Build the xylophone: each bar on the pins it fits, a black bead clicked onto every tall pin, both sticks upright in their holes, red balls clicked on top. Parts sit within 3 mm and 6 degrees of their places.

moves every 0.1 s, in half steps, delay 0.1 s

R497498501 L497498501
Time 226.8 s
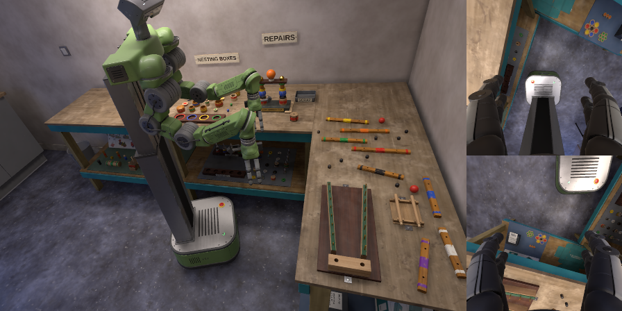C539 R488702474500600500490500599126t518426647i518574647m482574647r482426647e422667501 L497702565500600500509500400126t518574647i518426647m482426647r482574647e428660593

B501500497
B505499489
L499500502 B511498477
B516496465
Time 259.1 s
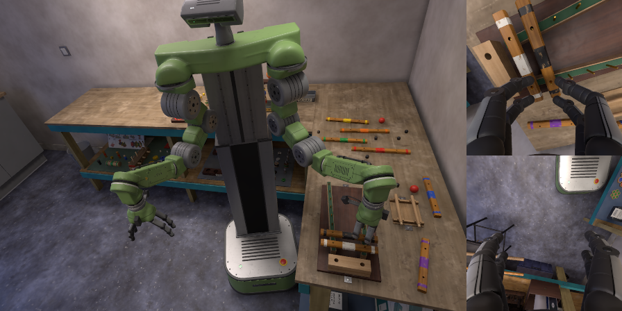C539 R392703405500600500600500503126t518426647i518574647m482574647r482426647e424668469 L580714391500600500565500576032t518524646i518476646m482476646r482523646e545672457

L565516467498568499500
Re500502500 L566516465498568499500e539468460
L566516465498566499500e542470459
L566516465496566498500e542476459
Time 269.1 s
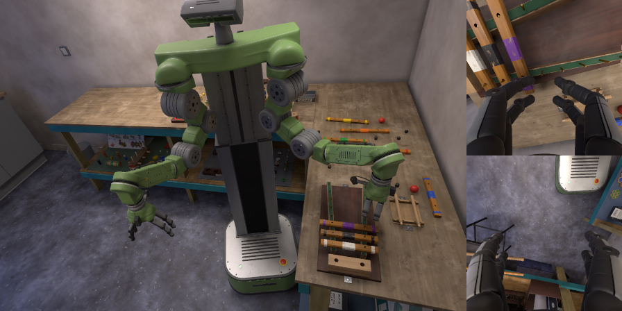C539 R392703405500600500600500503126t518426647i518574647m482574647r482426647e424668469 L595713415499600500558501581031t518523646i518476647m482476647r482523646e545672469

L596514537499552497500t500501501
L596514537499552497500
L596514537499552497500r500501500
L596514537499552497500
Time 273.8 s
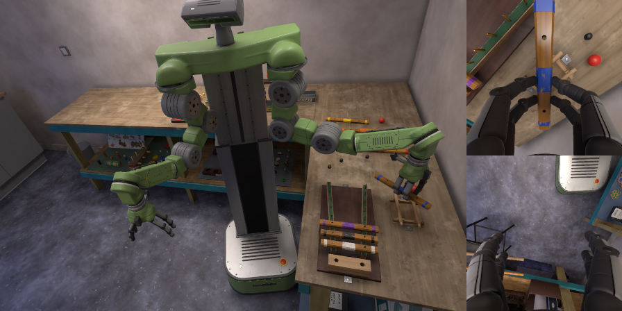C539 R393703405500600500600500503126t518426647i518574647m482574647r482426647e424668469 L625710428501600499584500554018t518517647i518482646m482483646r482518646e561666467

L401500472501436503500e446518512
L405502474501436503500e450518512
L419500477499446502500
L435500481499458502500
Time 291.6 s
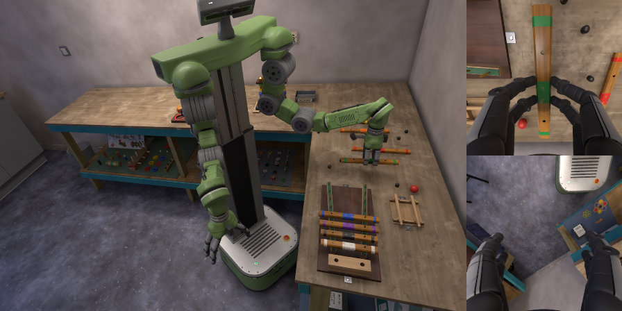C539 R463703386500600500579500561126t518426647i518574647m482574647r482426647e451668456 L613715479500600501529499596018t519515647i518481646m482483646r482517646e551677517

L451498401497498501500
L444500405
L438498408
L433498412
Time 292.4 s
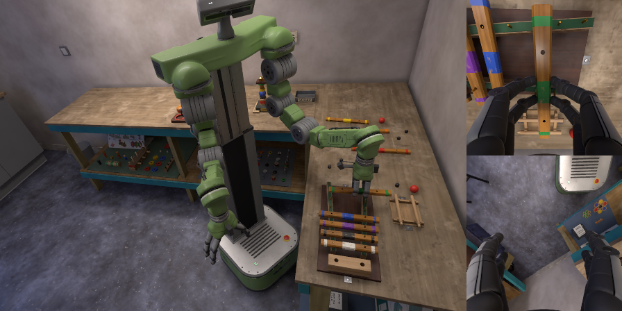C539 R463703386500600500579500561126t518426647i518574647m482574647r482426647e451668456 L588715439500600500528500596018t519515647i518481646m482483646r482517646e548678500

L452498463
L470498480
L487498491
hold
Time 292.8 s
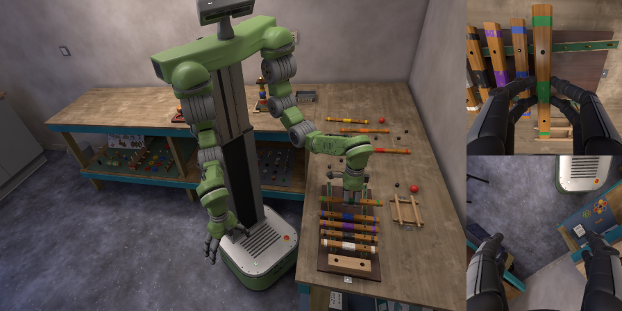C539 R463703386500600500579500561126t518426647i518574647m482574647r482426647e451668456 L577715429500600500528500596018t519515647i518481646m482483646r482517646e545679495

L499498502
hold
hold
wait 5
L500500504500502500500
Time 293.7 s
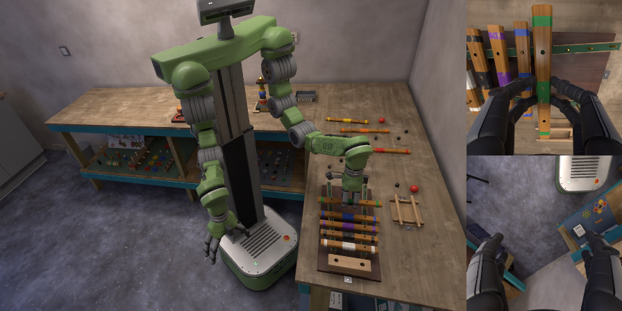C539 R463703386500600500579500561126t518426647i518574647m482574647r482426647e451668456 L577715429500600500528500596018t519515647i518481646m482483646r482517646e545679495

L499502506500506500500
L500504504
L499508502e500498500
L499514502e499500502
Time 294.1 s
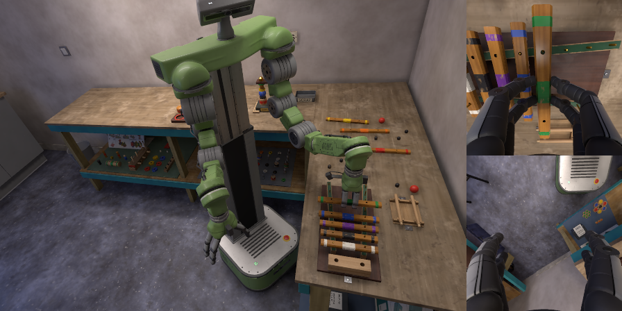C539 R463703386500600500579500561126t518426647i518574647m482574647r482426647e451668456 L577716429500600500531500595018t519515647i518481646m482483646r482517646e545679495

L498520504e499506502
L499514502e500506500
hold
hold
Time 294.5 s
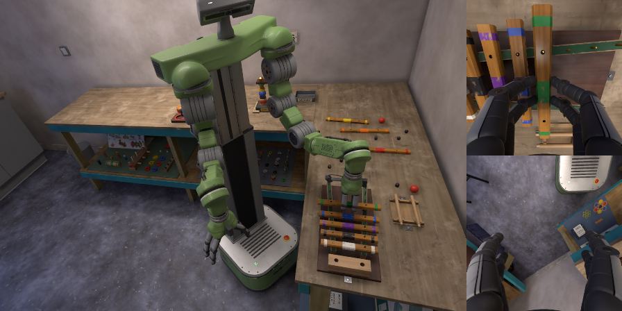C539 R463703386500600500579500561126t518426647i518574647m482574647r482426647e451668456 L576719429500600500531500595018t519515647i518481646m482483646r482517646e544680496

L500498504
hold
L501500503
L499508502
L499516502
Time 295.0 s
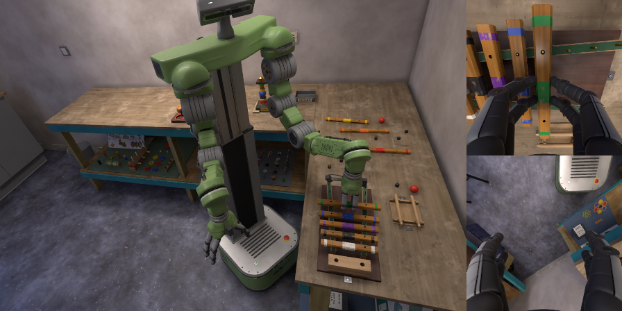C539 R463703386500600500579500561126t518426647i518574647m482574647r482426647e451668456 L576719429500600500531500595018t519515647i518481646m482483646r482517646e544680496

L499520502
L499518502t500487495i500519493m500518493r500483493
L501512503t500496498i500507498m500506498r500494498
L501506503t500501500i500499500m500499500r500501500
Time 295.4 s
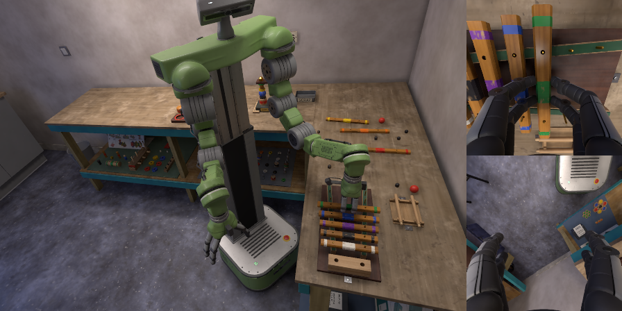C539 R463703386500600500579500561126t518426647i518574647m482574647r482426647e451668456 L576723429500600500531500595018t519515647i518481646m482482646r482517646e544682496

Lt500501500i500499500m500499500r500501500
L499502502t500501500i500498500m500498500r500501500
Lt500502500i500498500m500498500r500502500
Lt500506500i500494500m500494500r500505500
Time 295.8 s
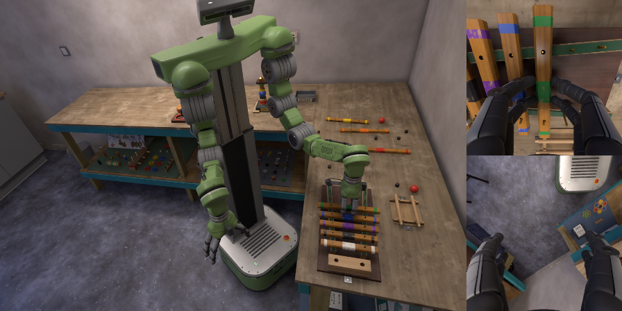C539 R463703386500600500579500561126t518426647i518574647m482574647r482426647e451668456 L577724429500600500531500595022t519518647i518480647m482481646r482519646e544683497

Lt500506499i500493500m500493500r500505500
Li500492500m500492500r500503500
Lt500501500i500491501m500492501
Lm500491501
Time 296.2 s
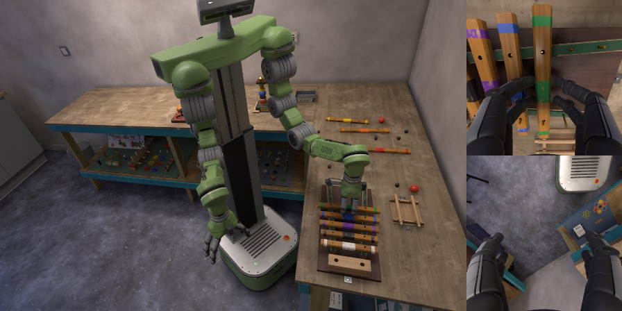C539 R463703386500600500579500561126t518426647i518574647m482574647r482426647e451668456 L577724430500600499531501595030t519524646i518478646m482479645r482524646e544683497

Li500491501
L498482499m500491502
L498454499i500491502m500491502
L514440516i500497501m500497501
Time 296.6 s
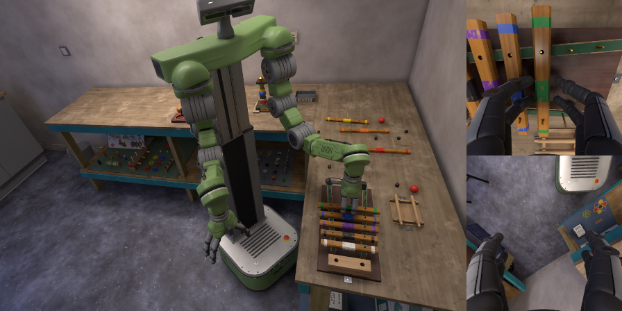C539 R463703386500600500579500561126t518426647i518574647m482574647r482426647e451668456 L577723430500600499531501595035t519524647i518473646m482474646r482524646e544682497

L535442546i500505500m500504500
L555462572502502501500i500507500m500506500
L567484588
L568502593500502500500i500503500
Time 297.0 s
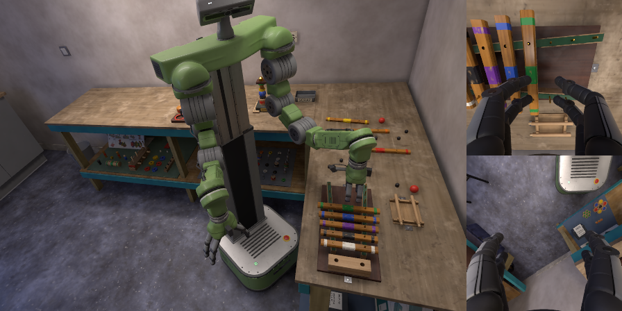C539 R463703385500600500579500561126t518426647i518574647m482574647r482426647e451668456 L583712437500600500531500595035t519524647i518473647m482473647r482524646e546676500

L566508594
L561510594503502499500
L558508595503502499500
L556508600
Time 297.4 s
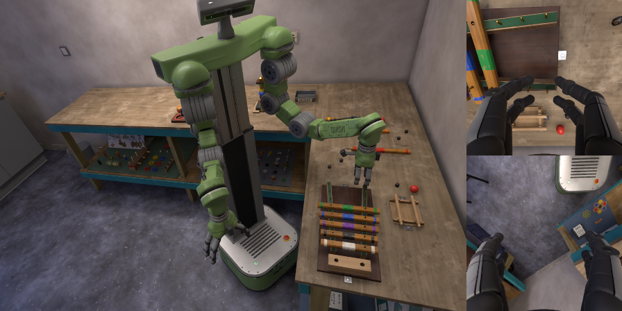C539 R463703386500600500579500561126t518426647i518574647m482574647r482426647e451668456 L598713457500600499533501594033t519524647i518475647m482476647r482524646e548677510

L552506602501502498500
L549508603
L548508602
L544508605
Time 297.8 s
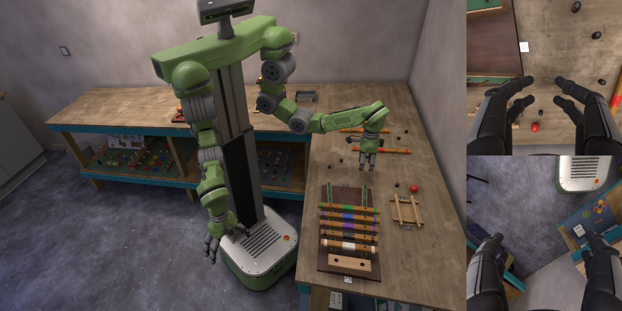C539 R463703386500600500579500561126t518426647i518574647m482574647r482426647e451668456 L609715479500600499534501594033t519524647i518475647m482476647r482524646e548677518

L541508606501502498500
L537508606
L534508606502502501500
L530508609502502501500
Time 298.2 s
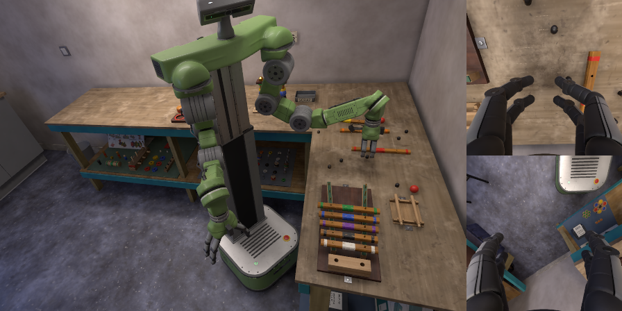C539 R463703386500600500579500561126t518426647i518574647m482574647r482426647e451668456 L619717501500600499535501594033t519524647i518475647m482476647r482524646e549678524

L528506610
L523508610501502498500
L520506611
L518506611
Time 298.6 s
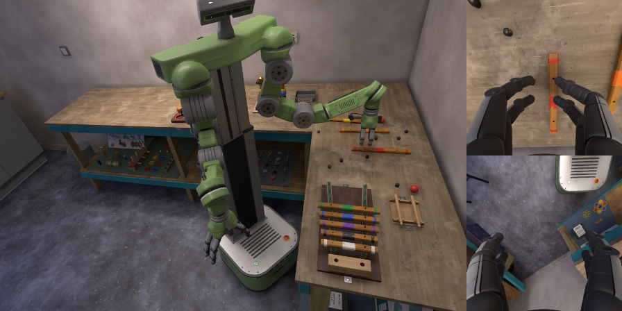C539 R463703386500600500579500561126t518426647i518574647m482574647r482426647e451668456 L625719524500600499536501593033t519524647i518475647m482476647r482524646e551677530

L515506612503502499500
L511508612
L508508613
L503508613
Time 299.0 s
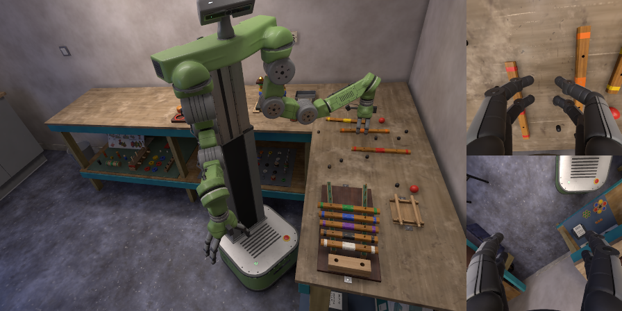C539 R463703386500600500579500561126t518426647i518574647m482574647r482426647e451668456 L629720548500600499537501593033t519524647i518475647m482476647r482524646e555676536

L500508611501502498500
L497506612
L494506613503502499500
L490506604
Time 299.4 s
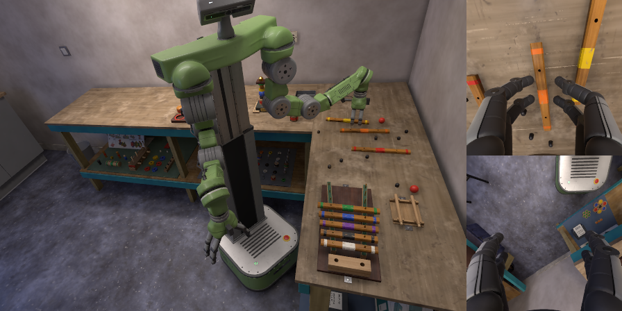C539 R463703386500600500579500561126t518426647i518574647m482574647r482426647e451668456 L629722572500600499538501592033t519524647i518475647m482476647r482524646e559675545

L490504587
L491502563
L492500536
L496500516
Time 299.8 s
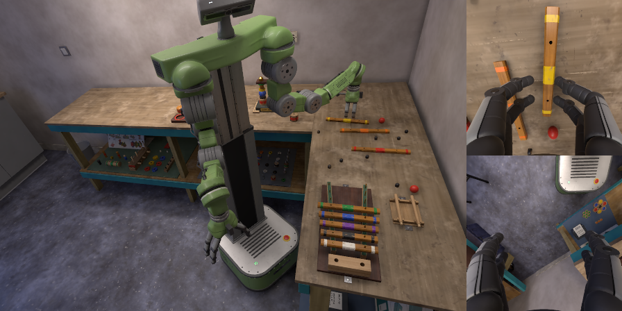C539 R463703386500600500579500561126t518426647i518574647m482574647r482426647e451668456 L628724591500600500539500592033t519524647i518475647m482476647r482524646e563673553

L497500505500502500500
L497498501
hold
hold
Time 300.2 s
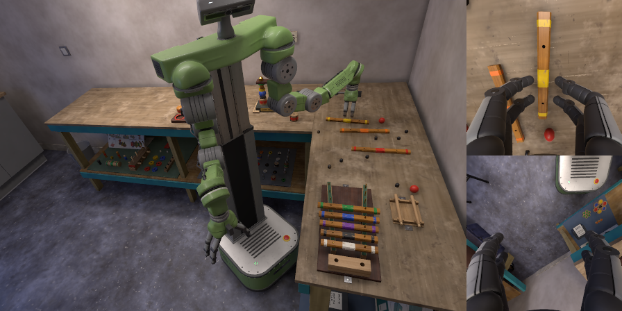C539 R463703386500600500579500561126t518426647i518574647m482574647r482426647e451668456 L628724594500600500540500592033t519524647i518475647m482476647r482524646e563673554

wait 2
L496498498
Le492464494
L496498498
hold
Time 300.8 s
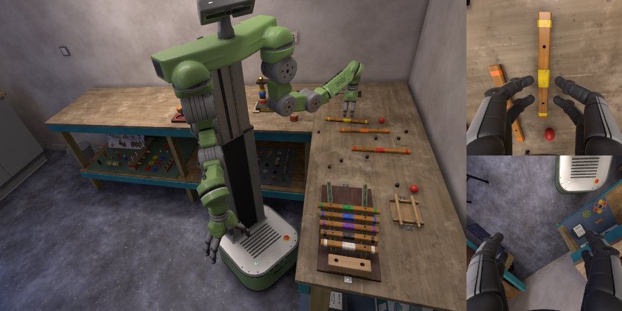C539 R463703386500600500579500561126t518426647i518574647m482574647r482426647e451668456 L627724593500600500540500592033t519524647i518475647m482476647r482524646e563673554

hold
L493516501
L490532502500498500500
L490538502
L493536501t500497500i500504500m500504500r500498500
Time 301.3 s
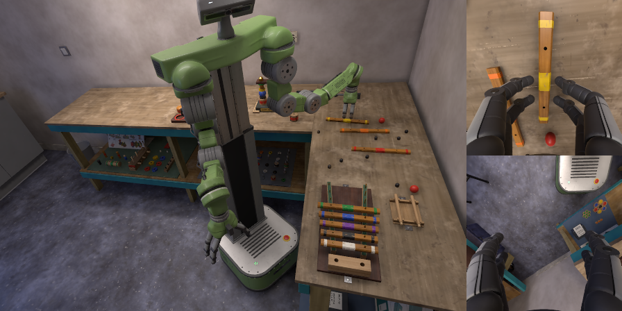C539 R463703386500600500579500561126t518426647i518574647m482574647r482426647e451668456 L627728593499600500539500592033t519524647i518475647m482476647r482524646e562675553

L496534500501500498500t500495500i500506500m500506500r500496501
L498526499t500495500i500506500m500506500r500496501
L497514501t500495500i500506500m500506500r500495500
L497504501t500500499i500506500m500506500r500494500
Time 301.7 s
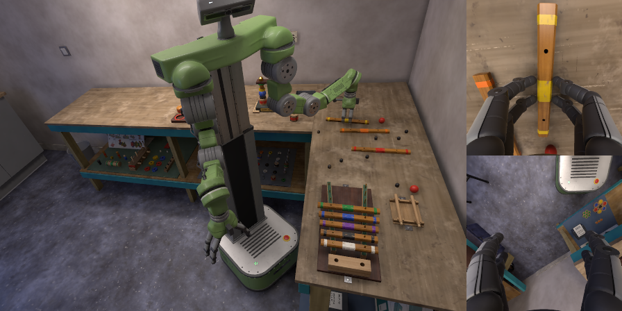C539 R463703386500600500579500561126t518426647i518574647m482574647r482426647e451668456 L626735593500600500539500592023t519520647i518480647m482481647r482521647e561678553

Li500501499m500501499r500494499
Lt500493498i500509497m500509497r500491497
L498498499t500486496i500517493m500517493r500483493
L498474499t500482493i500524489m500525488r500476489
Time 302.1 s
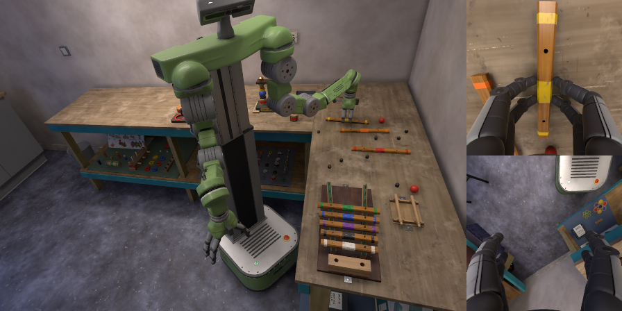C539 R463703386500600500579500561126t518426647i518574647m482574647r482426647e451668456 L626735593500600500539500592021t519519646i518482647m482482647r482519647e561678553

L498446495i500524489
L500420479m500524489
L502412458t500484494
L505428430
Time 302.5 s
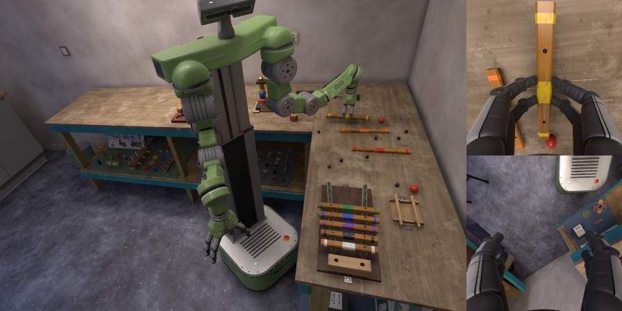C539 R463703386500600500579500561126t518426647i518574647m482574647r482426647e451668456 L626726592501600500539500592018t519517646i518483646m482483646r482518646e560675552

L506454408499498502500
L505478396499496502500
L504490391
L499498391
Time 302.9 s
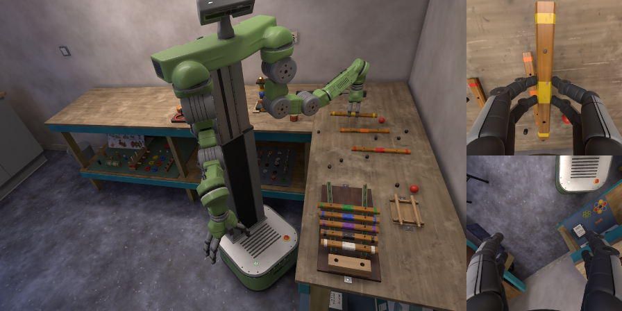C539 R463703386500600500579500561126t518426647i518574647m482574647r482426647e451668456 L627715574500600501537499593018t519517646i518483646m482483646r482518646e559673545

L494498392497498501500
L489498392
L488500391500498500500e477502467
L485500392500498500500e476496469
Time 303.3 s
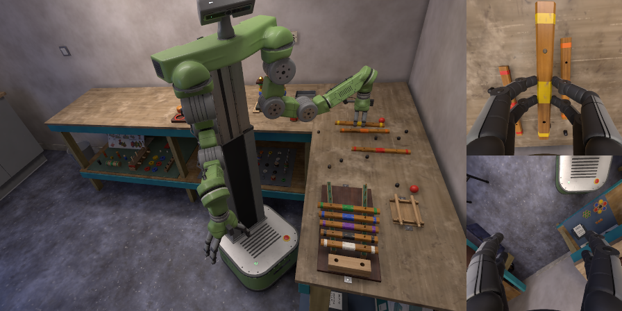C539 R463703386500600500579500561126t518426647i518574647m482574647r482426647e451668456 L627715550500600500536500593018t519517646i518483646m482483646r482518646e554675537

L482498393497498501500e480500474
L478498396497498501500
L476498396498498499500
L473500397498496499500
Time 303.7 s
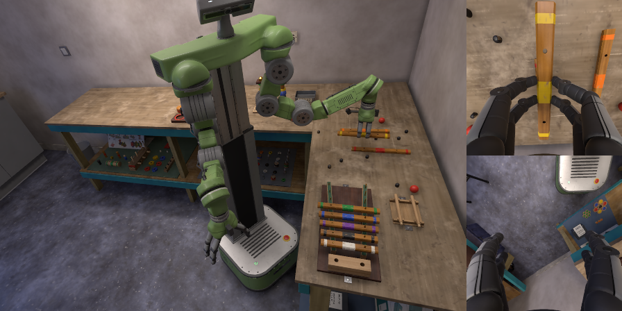C539 R463703386500600500579500561126t518426647i518574647m482574647r482426647e451668456 L623715527500600501535499594018t519517646i518483646m482483646r482518646e550675530

L470498398
L466498398
L463500399497498501500
L460500400
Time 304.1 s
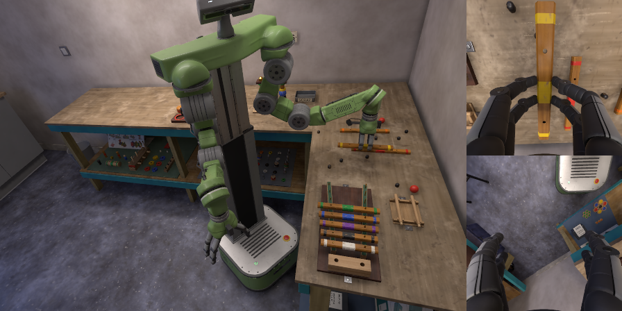C539 R463703386500600500579500561126t518426647i518574647m482574647r482426647e451668456 L617715505501600501533499594018t519517646i518483646m482483646r482518646e547677526

L458498401499498502500
L455498401
L453498405497498501500
L450498407498498499500
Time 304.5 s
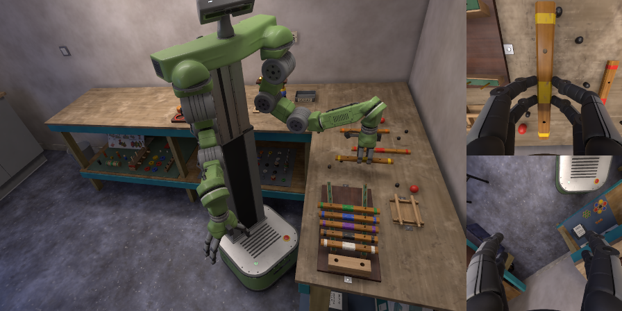C539 R463703386500600500579500561126t518426647i518574647m482574647r482426647e451668456 L608715483500600501531499595018t519517646i518483646m482483646r482518646e546678520

L447498408498496499500
L444498409
L441498410497498501500
L441498412499498502500
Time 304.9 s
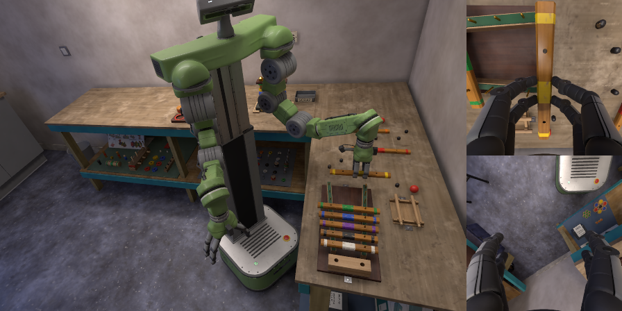C539 R463703386500600500579500561126t518426647i518574647m482574647r482426647e451668456 L596715463501600501529499596018t519517646i518483646m482483646r482518646e545679513

L439498415499498502500
L445498430
L454498446497498501500
L470498466
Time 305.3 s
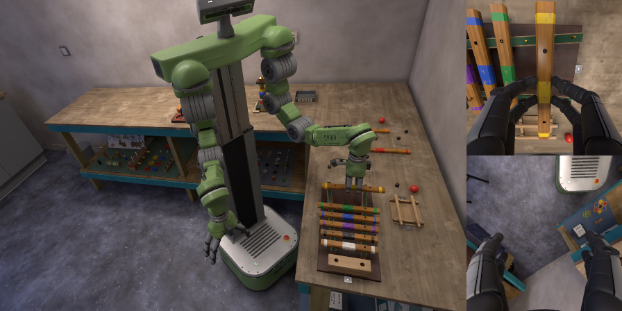C539 R463703386500600500579500561126t518426647i518574647m482574647r482426647e451668456 L584715444500600501528499596018t519517646i518483646m482483646r482518646e544680505

L483498482
hold
hold
L501498503
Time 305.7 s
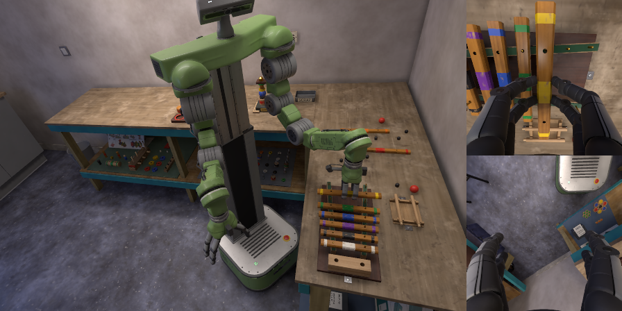C539 R463703386500600500579500561126t518426647i518574647m482574647r482426647e451668456 L579715439500600500527500596018t519517646i518483646m482483646r482518646e544680502

hold
hold
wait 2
L502498505
hold
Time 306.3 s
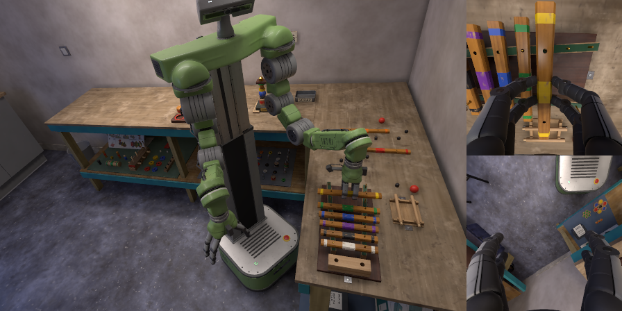C539 R463703386500600500579500561126t518426647i518574647m482574647r482426647e451668456 L579715439500600500527500596018t519517646i518483646m482483646r482518646e544680502

hold
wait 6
L497500501500502500500
L496502500
L497504501500502500500
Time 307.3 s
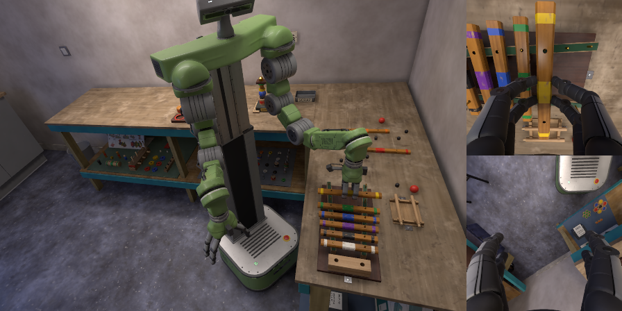C539 R463703386500600500579500561126t518426647i518574647m482574647r482426647e451668456 L579715439500600500528500596018t519517646i518483646m482483646r482518646e544680502

L499506502e499500502
L499514502t500484493m500523490e498502504
L499520502e497506505
L499514502
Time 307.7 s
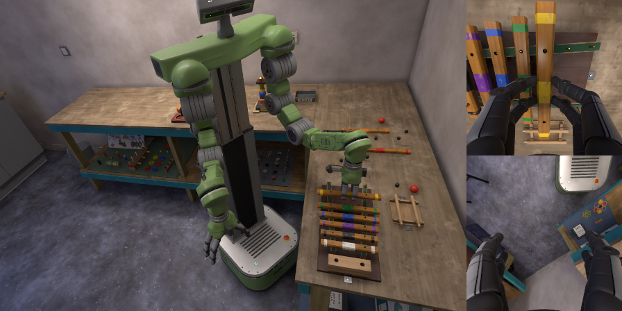C539 R463703386500600500579500561126t518426647i518574647m482574647r482426647e451668456 L579717439500600500529500596018t519517646i518483646m482483646r482518646e544680502

L499504502498500499500
hold
hold
L499506502
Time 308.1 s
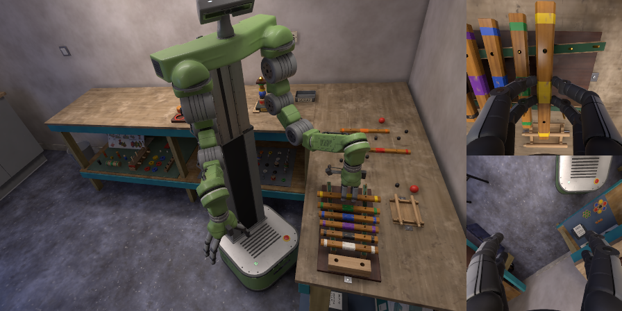C539 R463703386500600500579500561126t518426647i518574647m482574647r482426647e451668456 L579719439500600500529500596018t519517646i518483646m482483646r482518646e543682503

L501516503
L501520503
L499518502t500488495i500518493m500518493r500482493
L499514502t500496499i500506498m500506498r500494498
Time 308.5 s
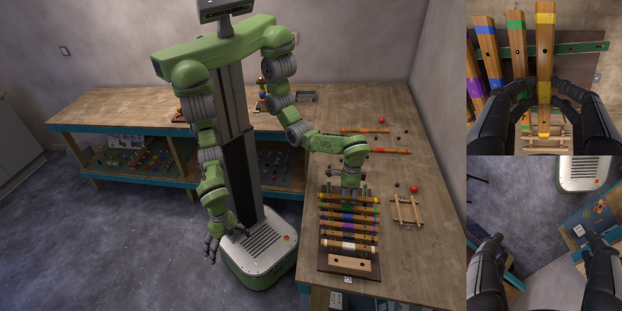C539 R463703386500600500579500561126t518426647i518574647m482574647r482426647e451668456 L579722439500600500529500596018t519517646i518483646m482483646r482518646e543683503

L498508504t500501500i500499500m500499500r500501500
Lt500501500i500499500m500499500r500501500
Lt500501500i500498500m500498500r500501500
Lt500502500i500498500m500498500r500502500
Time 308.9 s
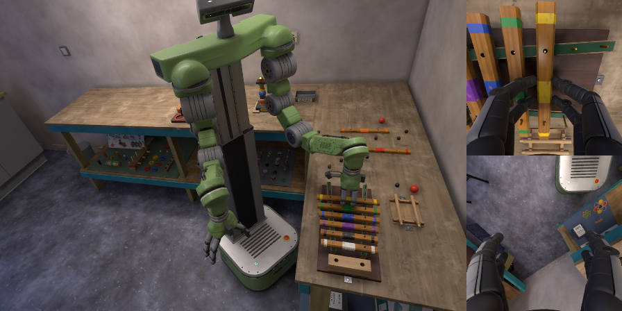C539 R463703386500600500579500561126t518426647i518574647m482574647r482426647e451668456 L579724439500600500529500596022t519519647i518481647m482482647r482520647e543685504

Lt500504500i500494500m500494500r500504500
Lt500504500i500493500m500493500
Li500492500m500492500
L498496499m500492501
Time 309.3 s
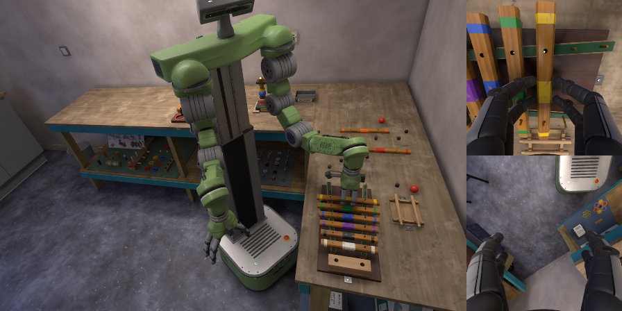C539 R463703386500600500579500561126t518426647i518574647m482574647r482426647e451668456 L579724440500600500529500596027t519523647i518480646m482481646r482523647e543685504

L499472497i500492501m500492501
L503450504m500492501
L518452539i500499501m500498501
L534468577i500503500m500502500
